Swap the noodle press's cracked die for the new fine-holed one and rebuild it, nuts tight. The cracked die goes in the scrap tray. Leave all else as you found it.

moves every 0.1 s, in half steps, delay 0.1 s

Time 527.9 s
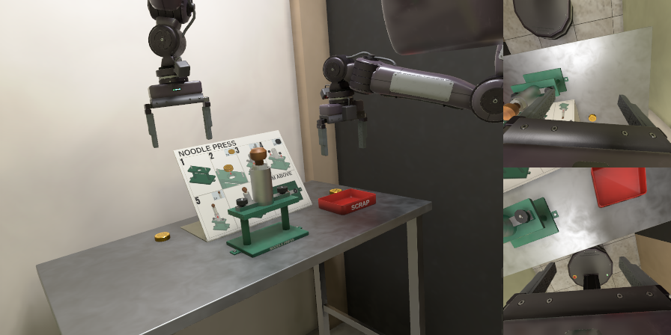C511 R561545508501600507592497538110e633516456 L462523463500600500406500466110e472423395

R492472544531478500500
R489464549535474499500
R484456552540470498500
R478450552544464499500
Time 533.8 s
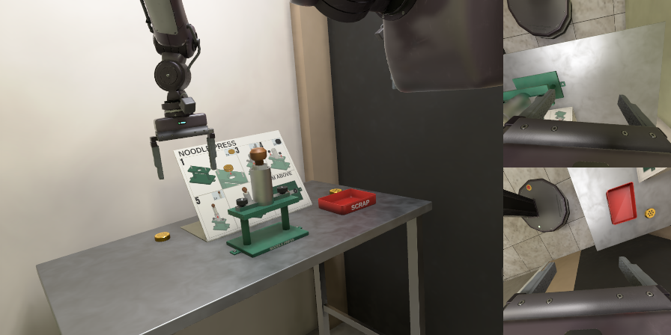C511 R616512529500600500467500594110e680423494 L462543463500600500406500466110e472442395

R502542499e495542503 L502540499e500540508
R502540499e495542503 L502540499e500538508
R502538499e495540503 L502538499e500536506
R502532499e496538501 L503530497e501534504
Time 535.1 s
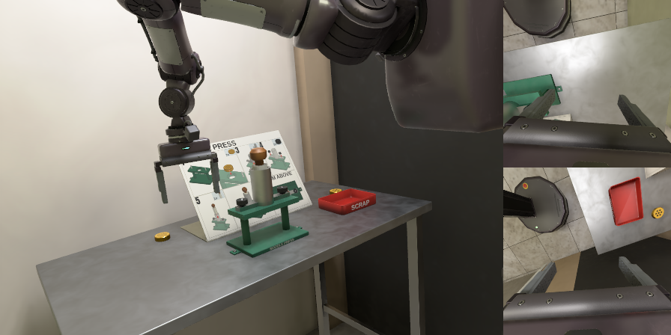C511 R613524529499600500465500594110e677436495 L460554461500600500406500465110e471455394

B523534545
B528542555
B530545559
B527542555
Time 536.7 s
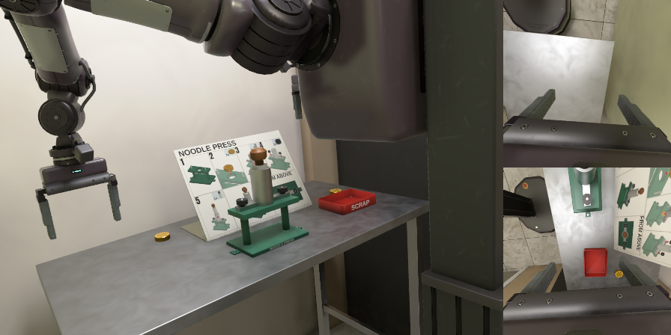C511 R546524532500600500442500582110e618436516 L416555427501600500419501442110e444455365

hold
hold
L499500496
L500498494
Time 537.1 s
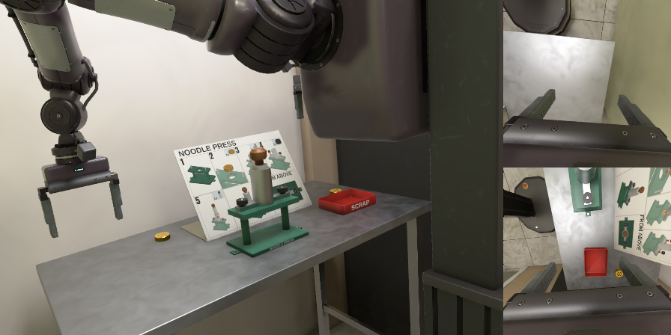C511 R546524533500600500442500582110e618436516 L416555428500600500419500442110e444455365

L502496492502498499500
L503494490
L501496488502498499500e503496495
L501496488504498499500e504496493
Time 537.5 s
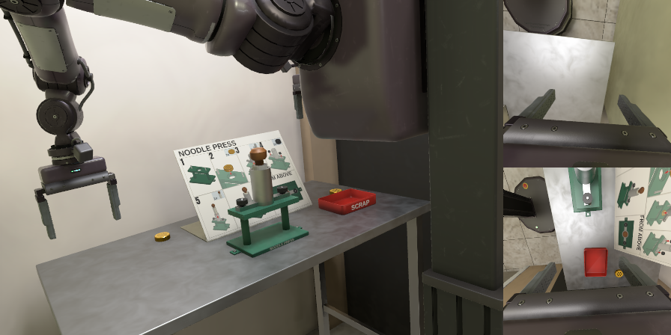C511 R546524532500600500442500582110e618436516 L415554426502600502419502441110e445456363

L504496486504498499500e505500489
L504498486505498497500
L506498487505500495500
R502498499 L508498488505500495500e504508485
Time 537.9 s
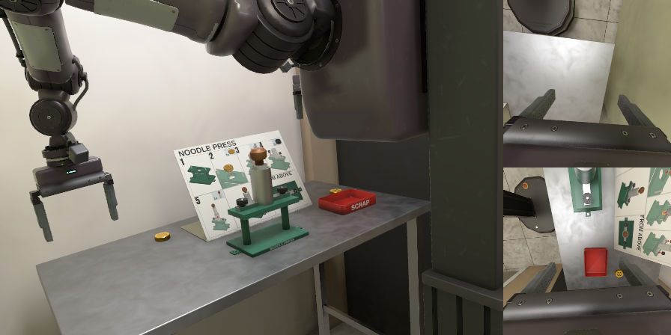C511 R546524532500600500442500582110e618436516 L415554424503600505420506440110e446458358

L509500488507498496500e506506485
L513502491508500494500
L516504494508502494500
L519506499510502492500
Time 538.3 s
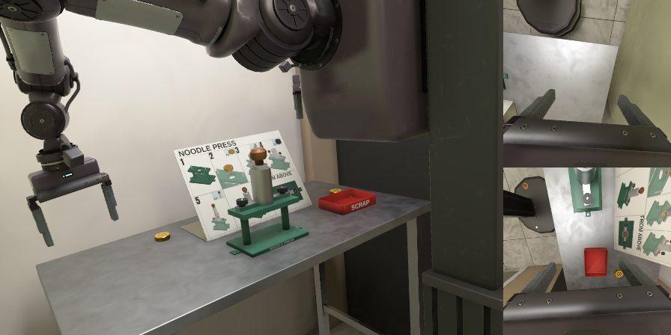C511 R546524532500600500442500582110e618436516 L417555422508599511420513441110e448462353

L522508504513502491500
L527508509513504491500e504526486
L531508515513508491500e501534488
L535508522513510491500e499542489
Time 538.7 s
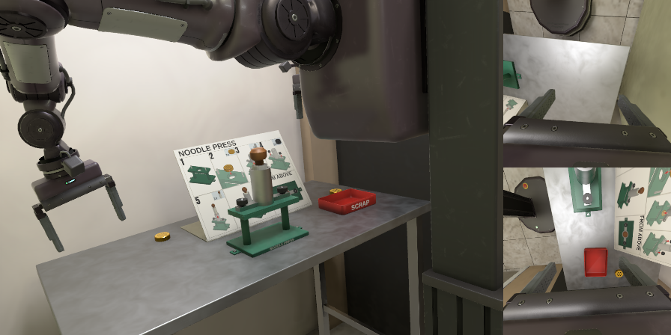C511 R546524532500600500442500582110e617436516 L422557424515597520420524445110e449467349

L540508529515510490500e498544491
L544508535515512490500e496548499
L546504544517516492500e492548506
L549502548517518492500e493550511
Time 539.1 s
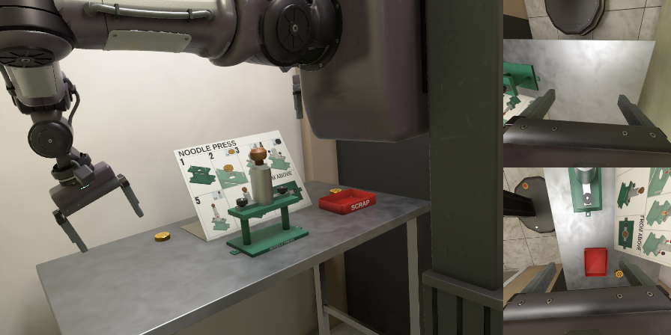C511 R546524532500600500442500582110e617436516 L430559431525593529418536456110e449476349

L552498553517520490500e491550516
L555494556517522492500e487542524
L556490563516524494500e485538533
L558488563516526494500e483534539
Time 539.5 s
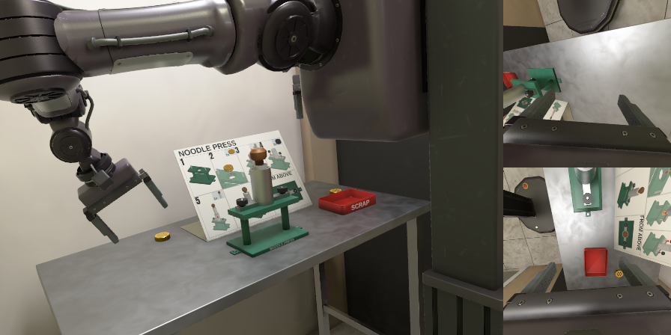C511 R546524532500600500442500582110e617436516 L441559444536586535415546475110e446484354

L558482561516528496500e482526543
L559478559515530498500e484522545
L559476557515532500500e482516551
L558474553514532504500e482506553
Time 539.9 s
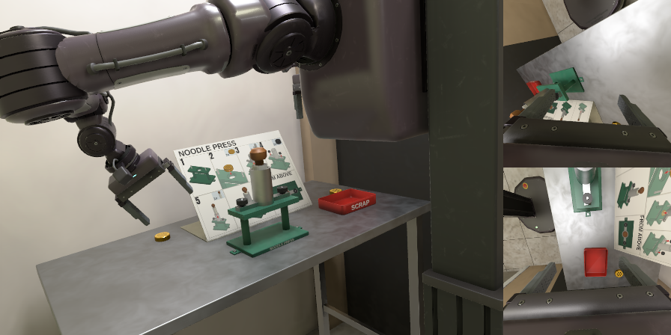C511 R546524532500600500442500582110e617436516 L455555459547581535413549504110e442489363

L555472548513532506500e481496555
L551472541511534507500e482488557
L548470536510534509500e485484556
L543470532509532511500e484478558
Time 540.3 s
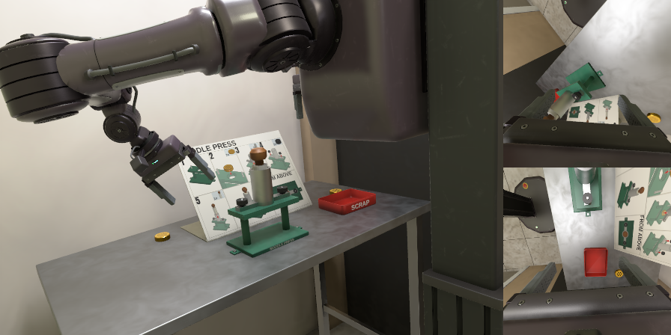C511 R546524532500600500442500582110e618436516 L465550468551580530415544527110e439486374

L536472526507532512500e489472555
L530474520505530514500e492466554
L525476515504530516500e495458550
L518478509502528517500e496452546
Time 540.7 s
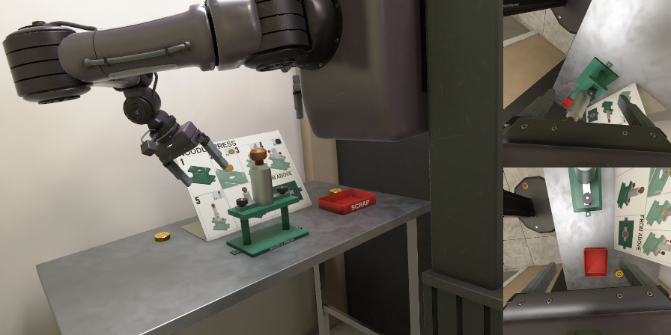C511 R546524533500600500442500582110e618436516 L473544474549584522420534550110e437478385

L511478505501526519500e499450541
L503478503501524519500e504450538
L498478501499522520500e507446537
L492480498499520520500e510446532
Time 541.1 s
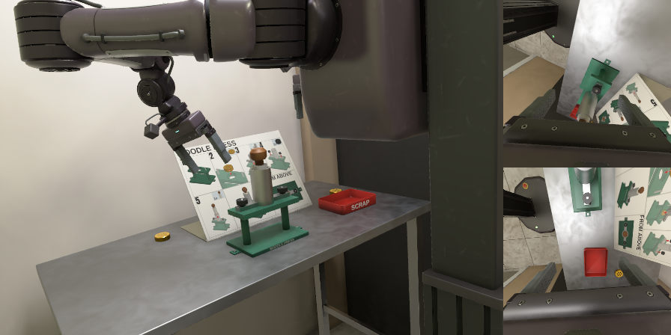C511 R546524533500600500442500582110e618436516 L474539475540591513428523565110e438467393

L487478494499518520500e512448526
L483478493497516520500e513448522
L481478493497514520500e515450521
L477478492497512518500e517452515
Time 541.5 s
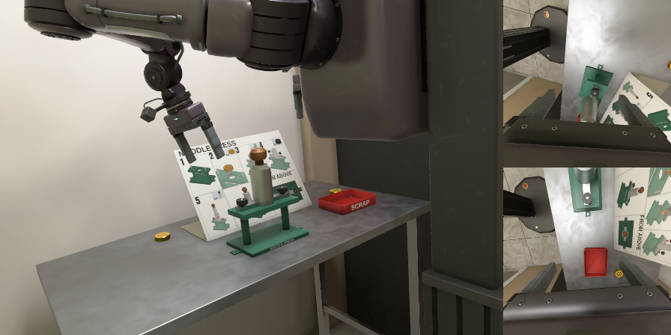C511 R546524533500600500442500582110e618436516 L470535475527596507434513574110e441455397

L475478491497510518500e517454513
L473478491497508518500e518458511
L474480489496508515500e518460509
L476480489496506514500e519464507
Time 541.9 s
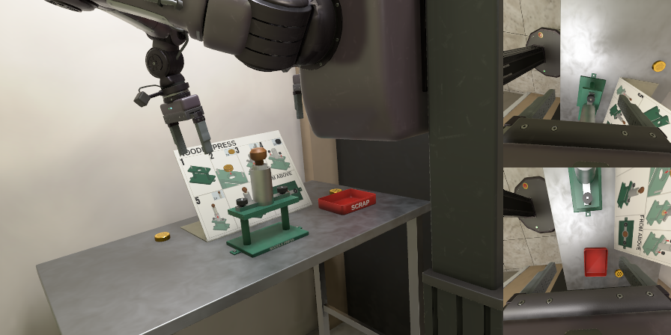C511 R546524533500600500442500582110e618436516 L465530473514599503439506579110e445446398

L480480490498504514500e517468507
L482482489499504512500e515474506
L482484489497502510500e513478506
L484486491498502508500e512482508
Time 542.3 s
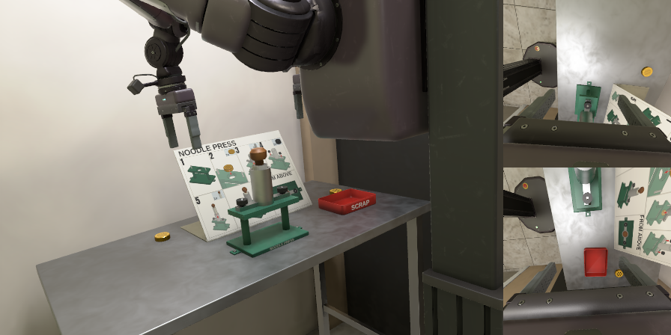C511 R546524533500600500442500582110e618436516 L460526471505600501441502581110e448439397

L489488495498502506500e511484507
L493492494498500506500
L495494495
hold
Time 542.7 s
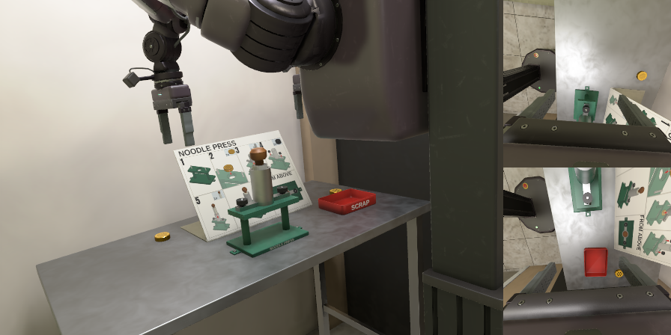C511 R546524533500600500442500582110e618436516 L457524470500600500442500581110e449437397

hold
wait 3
L503498497
hold
hold
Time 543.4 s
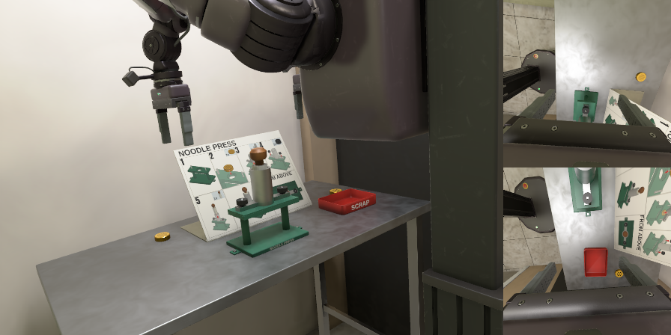C511 R546524533500600500442500582110e618436516 L457524470500600500442500581110e449437397

R497500495500500500460 L502502499500500500460
R476500483 L502526499502502501460
R449502467 L501556498502502501460
R426504451 L497574495e488526520
